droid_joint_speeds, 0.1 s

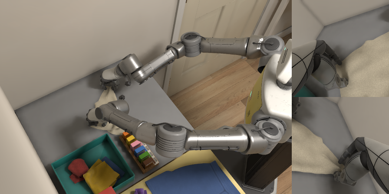R joints 70 19 -59 70 40 -71 53, 803 19 15, -2 0 -100, 98 18 -2, 12, tips 16 31 133, 17 72 134, 7 47 78, -11 44 70. L joints 97 47 -116 66 -90 35 -129, 795 224 17, 0 1 -100, -100 -6 0, 25, tips 14 -22 134, 16 -80 136, 7 -47 80, -11 -43 71. Torso joints 577. Base. Camera 452 919 1504, 9 -52 -85, -96 -26 6

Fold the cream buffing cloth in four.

[-0.02, 0.02, 0.00, 0.07, -0.02, -0.03, 0.03, 1.00, 0.004, 0.024, -0.006, 0.001, -0.018, -0.005, 0.000, 0.000, -0.013, 0.000, 0.001, -0.019, 0.03, 0.02, -0.02, 0.07, -0.05, -0.01, 0.07, 1.00, 0.007, -0.070, -0.021, 0.006, 0.068, -0.021, 0.000, 0.000, -0.015, 0.000, 0.000, -0.011, 0.001, 0.000, 0.000, 0.00]
